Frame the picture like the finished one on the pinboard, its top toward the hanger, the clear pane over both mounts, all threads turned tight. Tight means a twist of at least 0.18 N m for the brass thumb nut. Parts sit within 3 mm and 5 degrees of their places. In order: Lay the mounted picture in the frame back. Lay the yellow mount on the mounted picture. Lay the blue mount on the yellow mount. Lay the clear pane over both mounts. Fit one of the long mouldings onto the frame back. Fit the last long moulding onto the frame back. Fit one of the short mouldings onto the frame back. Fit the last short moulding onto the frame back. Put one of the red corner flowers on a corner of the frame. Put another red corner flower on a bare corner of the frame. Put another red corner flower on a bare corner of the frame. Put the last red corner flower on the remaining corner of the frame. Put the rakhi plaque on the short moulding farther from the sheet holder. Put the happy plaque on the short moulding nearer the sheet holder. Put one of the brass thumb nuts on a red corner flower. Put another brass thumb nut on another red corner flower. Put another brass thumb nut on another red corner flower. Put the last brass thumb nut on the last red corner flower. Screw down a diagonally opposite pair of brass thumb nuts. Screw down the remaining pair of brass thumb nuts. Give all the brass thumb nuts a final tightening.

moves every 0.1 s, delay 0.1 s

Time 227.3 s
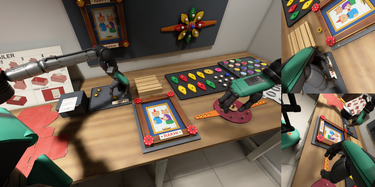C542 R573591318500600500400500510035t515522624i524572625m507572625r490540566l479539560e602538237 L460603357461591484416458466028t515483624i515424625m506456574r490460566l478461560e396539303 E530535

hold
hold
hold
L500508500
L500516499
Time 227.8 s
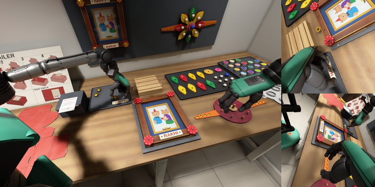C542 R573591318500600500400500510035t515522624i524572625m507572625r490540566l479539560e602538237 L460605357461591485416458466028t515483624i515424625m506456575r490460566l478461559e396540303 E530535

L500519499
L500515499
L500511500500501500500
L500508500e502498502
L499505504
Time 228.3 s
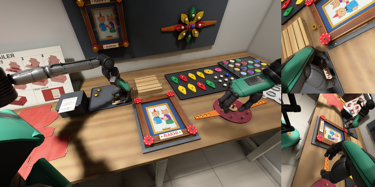C542 R573591318500600500400500510035t515522624i524572625m507572625r490540566l479539560e602538237 L460612357460590485416457467028t515483624i515424625m506456575r490460566l478461559e397541304 E530535

L498502508
L498502511
L498501512
L498501512
L497499511
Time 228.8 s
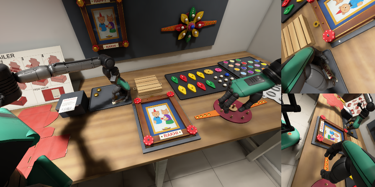C542 R573591318500600500400500510035t515522624i524572625m507572625r490540566l479539560e602538237 L459613361460591485416458467028t515483624i515424625m506456575r490460566l478461559e399541305 E530535

L498493506
L500484500
L501476497
L500473498
L500481499
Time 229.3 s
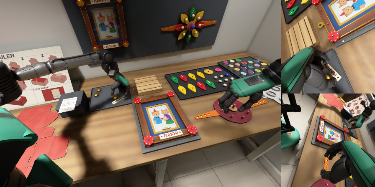C542 R573591318500600500400500510035t515522624i524572625m507572625r490540566l479539560e602538237 L459607363460591485416458467028t515483624i515424625m506456575r490460566l478461559e399540306 E530535

L500491500
hold
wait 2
Lt500501500i500499500
Lt500507501i500492501
Lt500514502i499481501
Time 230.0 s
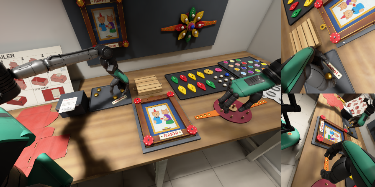C542 R573591318500600500400500510035t515522624i524572625m507572625r490540566l479539560e602538237 L459603363460591485416458467029t515483624i515423625m506456575r490460566l478461559e399539305 E530535

Lt500523500i500478500
Lt500521498i500480497
Lt500515497
hold
hold
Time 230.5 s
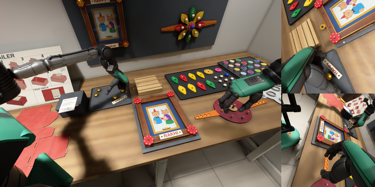C542 R573591318500600500400500510035t515522624i524572625m507572625r490540566l479539560e602538237 L459603363460591485416458467069t515510624i515397625m506456575r490460566l478461559e399539305 E530535

hold
L500501501499510496500t500495501i500506501
L501503502497522492500t500489502i500511501
L500506503496533488500t500488501i500511500
L500507504496539486500t500489499
L499507505496543485500t500490493i500507490
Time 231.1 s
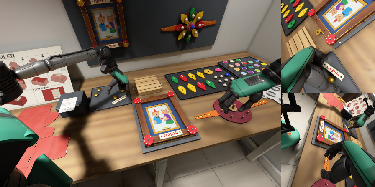C542 R573591318500600500400500510035t515522624i524572625m507572625r490540566l479539560e602538237 L459605364468594493405467498053t515501625i515410626m506456575r490460566l478461559e401541307 E530535

L500507505496544484500t500489487i501511483e519506513
L500507505496544484500t500489484i501510484
L500506506496543485500t501490488i501509491
L500507505496538487500t501488493i501510497
L500505504497530490500t501490498i501506500
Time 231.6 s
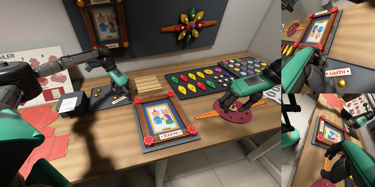C542 R573591318500600500400500510035t515522624i524572625m507572625r490540566l479539560e602538237 L460609367490600501421492560030t516484609i516423608m506456575r490460566l478461559e410545313 E530535

L500503502499518494500t501496500i501505500
Li500503500
Lt500501500
Lt500499500
Lt499500499i500502499m500500499
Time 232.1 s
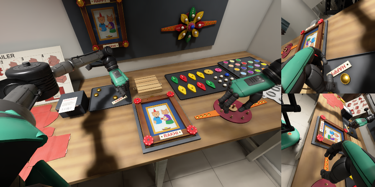C542 R573591318500600500400500510035t515522624i524572625m507572625r490540566l479539560e602538237 L460610368500600500441500581018t517477607i517432608m506456575r490460566l478461559e418547316 E530535

L500504500t500498500i500500499
L500513500t500498499i500501499
L499520500t500496499i500503499m500500498r500499498l500500498
L499523500m500500497r500500497l501500497
L500520500t501500501i500499501m500500501r500500501l500500501
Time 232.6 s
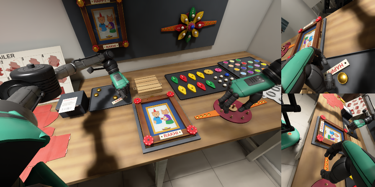C542 R573592318500600500400500510035t515522624i524572625m507572625r490540566l479539560e602538237 L460616368500600500441500580013t517473606i518435607m506456573r490460565l478461558e419549316 E530535

L500516500t500501501
L500509500r500500502l500500502
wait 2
L500500500
hold
Lt501497500i500502500
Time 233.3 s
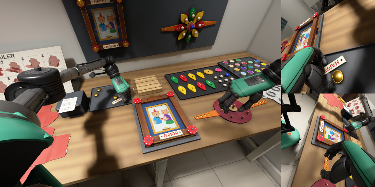C542 R573592318500600500400500510035t515522624i524572625m507572625r490540566l479539560e602538237 L460621368500600500441500580014t517474607i518433607m506456574r490460566l478461560e421552316 E530535

Lt500495500i500505500
hold
Lt500497500i500505501
Lt500501500i500501500
Lt500500499i500502499m500500499r500500499l500500499
L499499500t501498498i501503498m500500497r500500497l501500497
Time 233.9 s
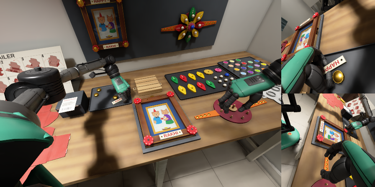C542 R573592318500600500400500510035t515522624i524572625m507572625r490540566l479539560e602538237 L460621368500600500441500580008t517470607i518437608m506456574r490460566l478461560e421552317 E530535

L500488500e497492501
L501474500t501496499i501504499m500500497r500500497l501499497e493486500
L505460499500501500500t500497499m500500497r500500497l501500497
L511456497499503500500m500500497l500500498
L529467495500508500500m500500497r500500497l500500498
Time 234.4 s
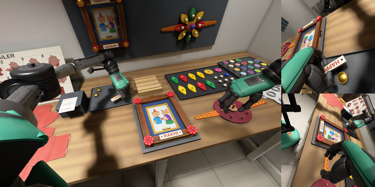C542 R573592318500600500400500510035t515522624i524572625m507572625r490540566l479539560e602538237 L461613368500600500441500581007t518469606i518438608m507456570r490460562l479460556e419547316 E530535

L547484492500512500500i500504498m500500497l500499498
L559496490500515500500
L561499490499515500500m500499498r500499499e546500512
L561500490499515500500e552499510
L559499491500515500500i501505498m500499498r500499499l500499499
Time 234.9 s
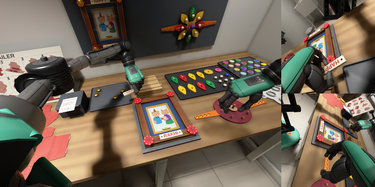C542 R573592318500600500400500510035t515522624i524572625m507572625r490540566l479539560e602538237 L483604364500600499458500591007t518469606i518438608m507456566r490460559l479460553e431546320 E530535

L555501491501514500500
L548502492501512500500
L531510494500508500500r499499499
L514515497
L502513500
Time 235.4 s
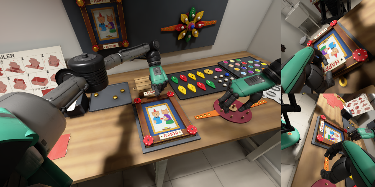C542 R573591318500600500400500510035t515522624i524572625m507572625r490540566l479539560e602538237 L507605360500600499479501598008t518469606i518438608m507455564r490459558l478459552e457547321 E530535

L499505501501500499500
hold
L500500499
hold
hold
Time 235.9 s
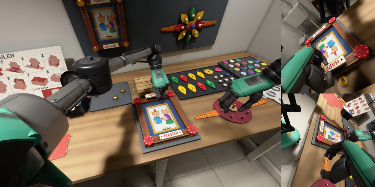C542 R573591318500600500400500510035t515522624i524572625m507572625r490540566l479539560e602538237 L508609360500600500479500598008t518469606i518438608m507455564r490458557l478459552e458548321 E530535

L500502500499500501500
L500505500498499501500
L501507500
L501506501499499500500
L501505500
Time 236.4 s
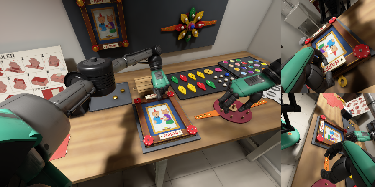C542 R573591318500600500400500510035t515522624i524572625m507572625r490540566l479539560e602538237 L508611360499600498478502598008t518469606i518438608m507455564r490458557l478459552e461549320 E530535

L500505500
L500504500
L500504500
L500503500
hold
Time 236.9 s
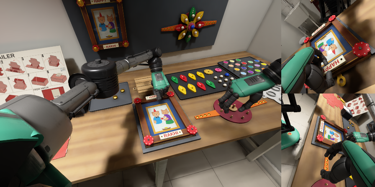C542 R573591318500600500400500510035t515522624i524572625m507572625r490540566l479539560e602538237 L509613360500600497478503598008t518469606i518438608m507455564r490458557l478459552e464550319 E530535

hold
hold
Lt499499500i500503499
Lt500500499i500501500
Lt500501500i500499500
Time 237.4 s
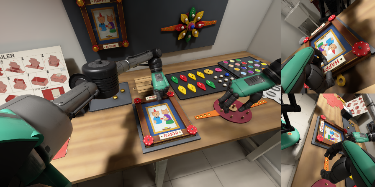C542 R573591318500600500400500510035t515522624i524572625m507572625r490540566l479539560e602538237 L509614360499600497478502598008t518469606i518438608m507455564r490458557l478459552e464551319 E530535

Lt500502500i500498500
Lt500503501i500497500
Lt500504501i500497500
Lt499508501i499492499m500501504r500500502l500501502
Lt499506501m500500506r500500504l501502503
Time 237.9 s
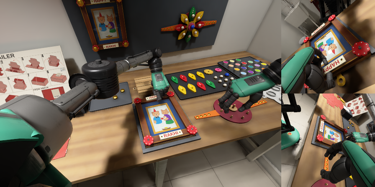C542 R573591318500600500400500510035t515522624i524572625m507572625r490540566l479539560e602538237 L509614360499600497478502598013t518472607i518435608m507455564r490458557l478459552e464551319 E530535

Lt499504500i499495500m500500506r500501503l501502503
Lt500501499m500500505r501502504l501502503
Lm500501504r500502504l500501503
Lm500501503r500501503l500500502
L500494499r500500502l500500502
